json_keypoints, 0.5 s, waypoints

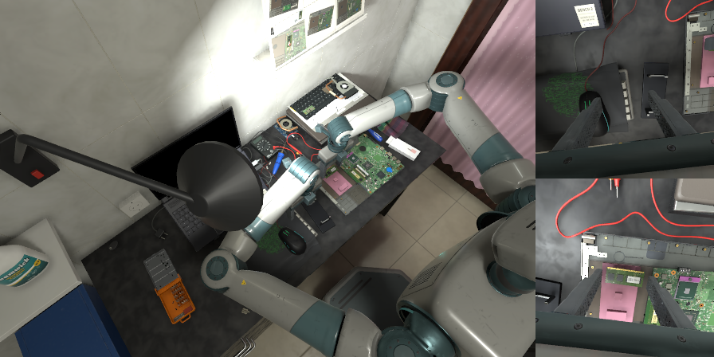R 590 -157 37, 0 0 -100, -7 -100 0, 78. L 524 76 119, 0 0 -100, 0 -100 0, 80. Base. Camera 243 392 1131, 39 -27 -88, -64 -76 -5
{"right": {"points": [590.4, -157.5, 156.6, 593.6, -108.6, 36.6, 586.4, -206.2, 36.6]}, "left": {"points": [523.8, 75.5, 238.6, 523.4, 26.1, 118.4, 523.8, 125.9, 118.8]}, "base": [0.0, 0.0, 0.000]}

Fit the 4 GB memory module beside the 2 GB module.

{"right": {"points": [590.6, -157.2, 148.5, 594.2, -108.1, 28.6, 586.5, -205.7, 28.4]}, "left": {"points": [523.9, 75.3, 238.6, 523.4, 25.9, 118.4, 523.8, 125.7, 118.8]}, "base": [0.0, -0.1, 0.000]}
